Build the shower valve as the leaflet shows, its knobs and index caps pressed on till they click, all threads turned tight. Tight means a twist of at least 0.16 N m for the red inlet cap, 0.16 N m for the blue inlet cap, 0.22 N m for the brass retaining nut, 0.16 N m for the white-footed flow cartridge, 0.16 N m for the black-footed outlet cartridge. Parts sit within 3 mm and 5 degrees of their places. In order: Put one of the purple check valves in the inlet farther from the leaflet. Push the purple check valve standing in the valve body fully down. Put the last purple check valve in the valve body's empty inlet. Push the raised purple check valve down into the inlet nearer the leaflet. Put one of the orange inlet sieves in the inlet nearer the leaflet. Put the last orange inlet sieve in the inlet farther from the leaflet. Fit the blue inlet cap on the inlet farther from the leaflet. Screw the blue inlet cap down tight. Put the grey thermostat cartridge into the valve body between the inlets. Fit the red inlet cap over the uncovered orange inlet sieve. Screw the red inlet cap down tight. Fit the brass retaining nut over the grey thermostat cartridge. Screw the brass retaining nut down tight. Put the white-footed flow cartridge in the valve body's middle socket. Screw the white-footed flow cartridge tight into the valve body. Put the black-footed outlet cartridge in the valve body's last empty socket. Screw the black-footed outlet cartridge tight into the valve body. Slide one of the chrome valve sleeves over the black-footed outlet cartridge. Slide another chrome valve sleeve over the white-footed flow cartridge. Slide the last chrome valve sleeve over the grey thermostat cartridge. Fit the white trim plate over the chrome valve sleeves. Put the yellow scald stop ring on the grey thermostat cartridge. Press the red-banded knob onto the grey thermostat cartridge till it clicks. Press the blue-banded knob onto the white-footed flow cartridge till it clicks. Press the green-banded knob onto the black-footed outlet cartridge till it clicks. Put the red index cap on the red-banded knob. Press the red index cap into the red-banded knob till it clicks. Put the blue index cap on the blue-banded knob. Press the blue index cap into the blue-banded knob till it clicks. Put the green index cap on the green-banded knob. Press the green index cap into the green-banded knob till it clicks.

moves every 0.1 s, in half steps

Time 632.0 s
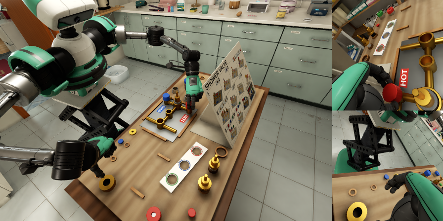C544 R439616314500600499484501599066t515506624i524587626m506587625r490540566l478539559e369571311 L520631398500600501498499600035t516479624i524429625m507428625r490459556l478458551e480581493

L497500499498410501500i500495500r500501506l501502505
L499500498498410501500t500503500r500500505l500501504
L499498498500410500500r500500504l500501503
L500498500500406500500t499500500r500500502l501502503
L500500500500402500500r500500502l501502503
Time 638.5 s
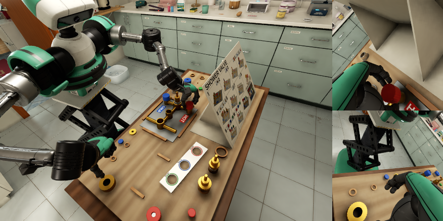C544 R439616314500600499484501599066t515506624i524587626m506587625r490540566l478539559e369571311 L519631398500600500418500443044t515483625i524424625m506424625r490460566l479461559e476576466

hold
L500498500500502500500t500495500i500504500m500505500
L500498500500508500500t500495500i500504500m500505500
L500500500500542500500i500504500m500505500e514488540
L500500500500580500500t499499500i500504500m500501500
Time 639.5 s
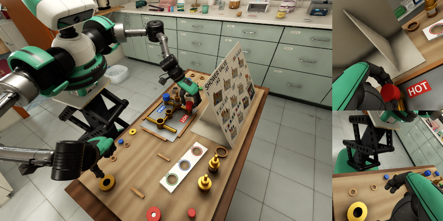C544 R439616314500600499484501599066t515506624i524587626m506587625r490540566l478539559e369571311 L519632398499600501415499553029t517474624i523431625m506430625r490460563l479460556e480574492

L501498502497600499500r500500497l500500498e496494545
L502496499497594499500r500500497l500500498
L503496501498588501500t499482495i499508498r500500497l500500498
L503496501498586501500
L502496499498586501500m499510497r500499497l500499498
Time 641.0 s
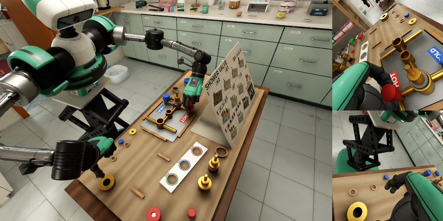C544 R439616314500600499484501599066t515506624i524587626m506587625r490540566l478539559e369571311 L519632398501600500549500587030t517476625i524432625m506431625r490458556l478458551e479581479

L502498499501456502500t500501500i500498500
L502498499500420500500t500501500i500498500m500498500
L498498501500406500500t500501500i500498500m500497500e503480589
L498498501500410500500t500505500i499495500m500494500r500501502l501500501
L497500499498414501500t499506499i500494500r499501502l500500503
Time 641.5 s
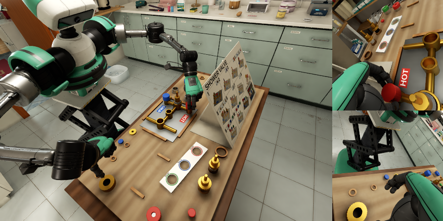C544 R439616314500600499484501599066t515506624i524587626m506587625r490540566l478539559e369571311 L519632398500600501481499598039t517480625i524426625m506426626r491458557l478458552e480577495

L497498499497414499500t499504499i500496500r499502506l501502504
L498498501500414500500t499501500r500501504l500501503
L500498500500410500500l501502504
L502500499500406500500r500500502
L501500497500400500500l501501503
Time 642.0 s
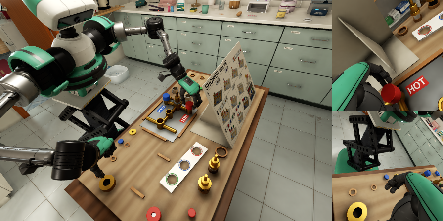C544 R439616314500600499484501599066t515506624i524587626m506587625r490540566l478539559e369571311 L519632398500600500415500553044t516483625i524424625m506424626r490460563l479461558e480571495

L500500500500396500500r500500502
L500500500500394500500r500500502
L500500500502392499500t499500500r500500502l500500501e492504403
L499498498503392501500r500500502
L499498498503398501500
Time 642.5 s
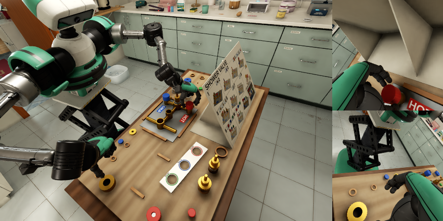C544 R439616314500600499484501599066t515506624i524587626m506587625r490540566l478539559e369571311 L519631398500600499408500461044t515483625i524424625m506424626r490460566l479461560e479572474

L496500502503432501500
hold
L499500503
hold
Lt500497500i500502500m500503500
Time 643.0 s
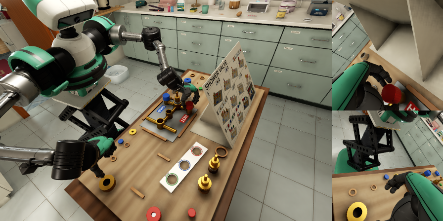C544 R439616314500600499484501599066t515506624i524587626m506587625r490540566l478539559e369571311 L519631398500600500418500443044t515483625i524424625m506424626r490460566l479461560e476574465

Lt500495500i500505500m500505500
Lt500495500m500505500
Lt500495500i500504500m500506500
L498500501500506500500t500495500i500504500m500506500
L500500500500538500500t500495500i500504501m500501500e510486537
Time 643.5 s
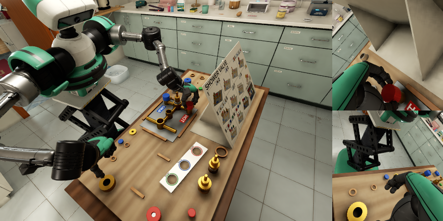C544 R439616314500600499484501599066t515506624i524587626m506587625r490540566l478539559e369571311 L519632398500600501415501447032t515477625i524429625m506430626r490460566l479461560e477574466

L500500500498578501500t500497499i500501500m500503499
L498498501498598501500t500491498i499503499m500506498r500500498l500500498
L499500503500604500500t500485496i499506498m500509497r500500497l501500497e512490597
L499498503500606500500t499482495i499508498m500510496
L499498503500606500500i499507498r500500497l501499497
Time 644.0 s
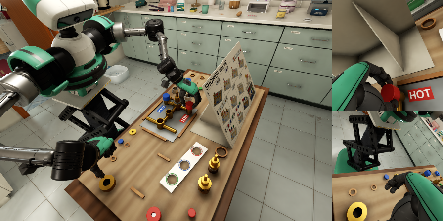C544 R439616314500600499484501599066t515506624i524587626m506587625r490540566l478539559e369571311 L519632398500600501403500525028t517475624i524432625m506431625r490460563l479461557e480571487

L501498502498604501500t498482495i499508498m500511496r500500497e498504569
L501498502498602501500l500500498e496498549
L501498502498594501500r500500497l500500498
L503498501497588499500
L503498501497586499500r500499497l500499498
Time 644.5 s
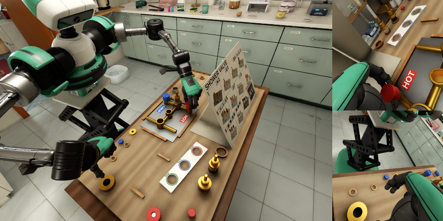C544 R439616314500600499484501599066t515506624i524587626m506587625r490540566l478539559e369571311 L519632398500600501466499594028t516475624i524433625m506431625r491460559l479460554e480574498

L503498501498586501500
L503498501500588500500e502528452
L504498500500594500500i499506499r499499499l500499498
L502498499498598501500
L502496499496568502500
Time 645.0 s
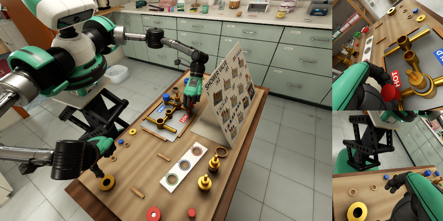C544 R439616314500600499484501599066t515506624i524587626m506587625r490540566l478539559e369571311 L519632398501600500545500589028t517475624i524432625m506431625r490458557l478459551e479581483

Lt497482495i499507498m500510497r500499499
hold
L499496498
hold
hold
L501496497t497485496i499505499m500508497
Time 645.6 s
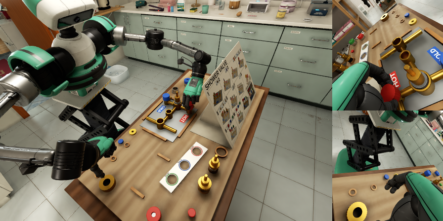C544 R439616314500600499484501599066t515506624i524587626m506587625r490540566l478539559e369571311 L519632398501600500550500587028t516475624i524433625m506431626r490458556l478459551e479581479

L501496497500492500500t499494499i500502500m500503499
L501498497502458499500t500501500i500499500m500499500e504492547
L502498499502420499500t500501500i500499500m500499500
L502498499498406501500t500501500i500498500m500498500
L500498500498408501500t500501500i500498500m500498500e499468564
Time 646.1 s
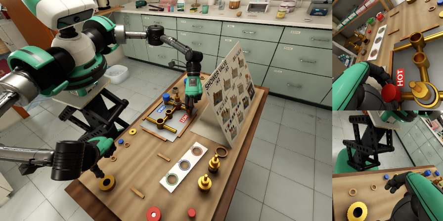C544 R439616314500600499484501599066t515506624i524587626m506587625r490540566l478539559e369571311 L519632398501600501505499600033t516478625i524430625m506429626r490458556l478459551e480579492

L500498500498414501500t500504500i499495500m500495500r500500501l500500501
L497498499498416501500t500506500i499494500m500495500r500500503l500501503
L497500499498418501500t499504500r500501503l501503504
L499498498500414500500i500498500r500502507l501502505
L500498500500410500500l500501503
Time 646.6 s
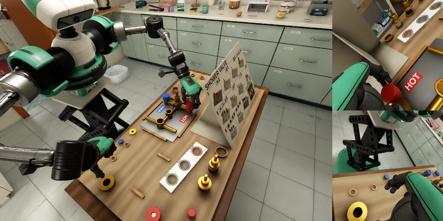C544 R439616314500600499484501599066t515506624i524587626m506587625r490540566l478539559e369571311 L519632398500600501434499575044t515483625i523424625m507424626r490459560l479461555e480570497

L502498499500404500500r500500504l500500502
L502500499500398500500r500500502l500500502
L500500500502394499500r500500502e499500417
L500500500502394499500l501500502
L500498500502394499500e486508399
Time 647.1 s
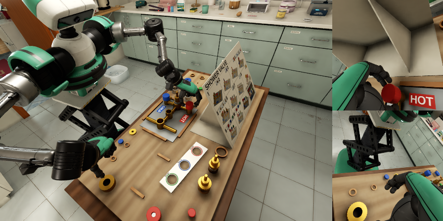C544 R439616314500600499484501599066t515506624i524587626m506587625r490540566l478539559e369571311 L519632398500600500400500502044t515483625i524424625m507424626r490460565l478461558e480570480

L498500501501394502500l500500501
L496500500501424502500
L496502500503466501500
hold
hold
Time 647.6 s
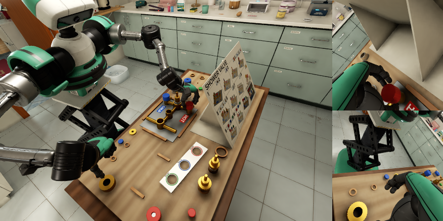C544 R439616314500600499484501599066t515506624i524587626m506587625r490540566l478539559e369571311 L519631398501600500418501443044t515483625i524424625m507424626r490460566l478461559e476572465

Lt500498500i500501500m500502500
L498502501t500494500i500505500m500506500
L498502501501502502500
L499502503501508502500t500495500i500505500m500506500
L501500502498542501500t500495500i500505500m500506500e514488540
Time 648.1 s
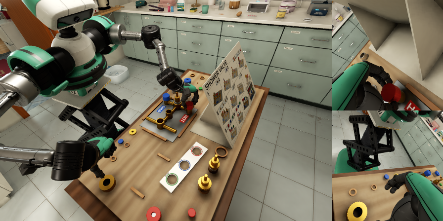C544 R439616314500600499484501599066t515506624i524587626m506587625r490540566l478539559e369571311 L519632398500600501416500445034t515478625i524429625m507429626r490460566l478461559e477572466

L500498500498580501500t500500499i500505500m500506500
L499498503500598500500i500506500m500501499
L498498501500604500500t500491498i500503499m500504498e511488591
L497498499498606501500t500483497i499505498m500507497r500500497l501499498
L497498499498606501500t501478495i499508498m500509497
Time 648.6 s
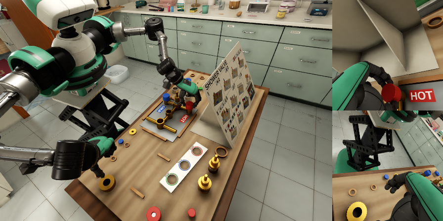C544 R440616314500600499484501599066t515506624i524587626m506587625r490540566l478539559e369571311 L519632398499600501404499527031t516477624i524431626m506432626r490460565l479461559e480569488

L497498499498602501500i499509498m499510497r500500497l501499497e498506564
L497498499498600501500t500486497i499508498m500508497r500500497e496498545
L499498498498594501500t500485497i499509498m500509497r500500497l500500498
L499498498498586501500t501483495i499510497m500510496r500500497l500500498
L497498499498582501500t501481495r500500497l500500498
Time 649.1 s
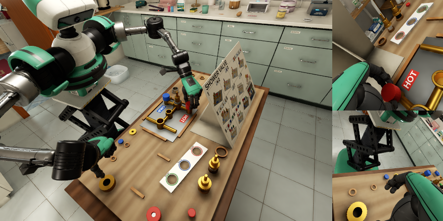C544 R440616314500600499484501599066t515506624i524587626m506587625r490540566l478539559e369571311 L519632398499600501459499591030t515476624i524431625m506432626r490460560l479460555e480572498

L497498499497584499500l500499498
L497498499497588499500t502481495r500499497l500499498
L497498499500596500500l500499498
L497498499500598500500
L496498500498566501500r499499499l500499499
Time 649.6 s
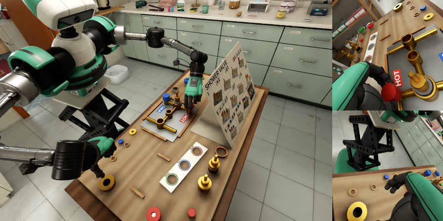C544 R440616314500600499484501599066t515506624i524587626m506587625r490540566l478539559e369571311 L520632398500600501539500592029t515476624i524431625m506432625r491459557l478459552e479581482

L496498500498528501500
hold
Lm500509497r500498499
L498498501500500500500
hold
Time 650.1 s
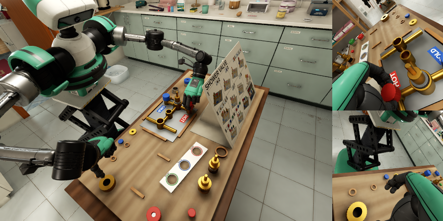C544 R440616314500600499484501599066t515506624i524587626m506587625r490540566l478539559e369571311 L519632398499600499550501587029t515476624i524432625m506432625r490457556l478458551e479581478

hold
hold
Lt502482495i498508498m500508497
L496498500501492497500t501492498i499504499m500504499
L496498500503456496500t500501500i501500500m500499500
L498498501504418498500i501499500
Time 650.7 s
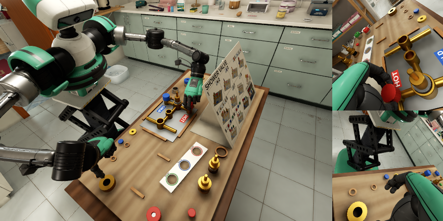C544 R440616314500600499484501599066t515506624i524587626m506587625r490540566l478539559e369571311 L519632398500600501531499595032t514478624i524432625m506431626r490457556l478458551e479581483

L498498501500406500500t501501500i500497500m500498500e503480589
L498498501499408498500t501501500i500497500m500498500
L498500501499412498500t500503500i500496500m500496500
L498498501500414500500t500504500i500495500m500494499r500502504l501502503
L498498501498414501500r500501503l500501503
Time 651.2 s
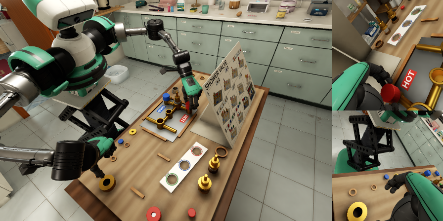C544 R439616314500600499484501599066t515506624i524587626m506587625r490540566l478539559e369571311 L519632398499600501451499587041t515481624i524426625m506425625r490458558l479459553e480574498

L500498500500410500500m500497500r500502507l500502505
L500500500500406500500i499499500r500501504l500501503
L501500497500400500500r500500504
L502500499502396499500m500501500r500500502l501500502
L500500500502394499500r500500502
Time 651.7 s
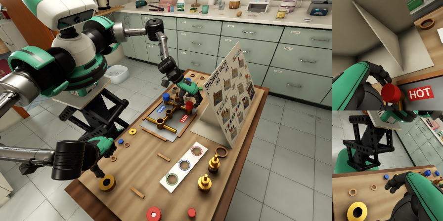C544 R439616314500600499484501599066t515506624i524587626m506587625r490540566l478539559e369571311 L519632398499600500402499517044t515483624i523424625m506423625r490459564l479460557e480571488

L500500500502394499500r500500502e491504405
L500500500503394501500r500500502l500500502
L498498501503398501500r500501501
L496502500503432501500r500501501
hold
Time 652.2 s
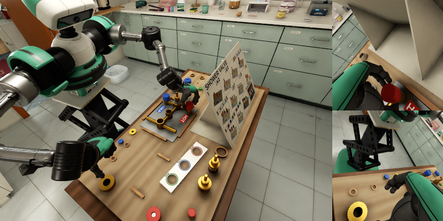C544 R439616314500600499484501599066t515506624i524587626m506587625r490540566l478539559e369571311 L519632398500600500418500443044t515483624i523424625m506424625r490460566l479460560e477574466

hold
hold
Lt500498500i500501500m500502500
Lt500495500i500504500m500505500
hold
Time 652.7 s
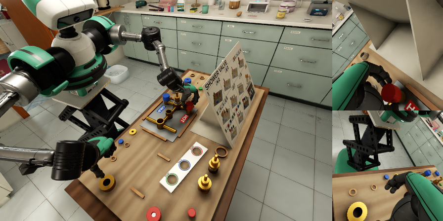C544 R439616314500600499484501599066t515506624i524587626m506587625r490540566l478539559e369571311 L519632398500600501418500443038t515480624i523426625m506427625r490460566l479460560e476574465

L498500501500508500500t500495500i500504500m500505500
L500498500500542500500t500496500i500504500m500505500e512486541
L501498502498580501500t500496500m500505500
L499498503498600501500t500501500i500504501m501500500e520484598
L499498503498604501500t499499499i500499500m501501499
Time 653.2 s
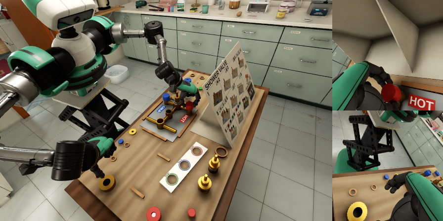C544 R439616314500600499484501599066t515506624i524587626m506587625r490540566l478539559e369571311 L519632398499600501401499488032t516478625i524430625m506431626r490460566l479460560e480572478

L498500501498606501500t500492498i500502499m500504498r500500499l500500499e506494589
L497500499498606501500t501485496i499506498m500508497r500500497l500500497
L497498499498602501500t501481496i499510498m500510497l501500497
L497498499498600501500t501483496m500511497r500500497e495502543
L496498497497594499500r500500497l501499498
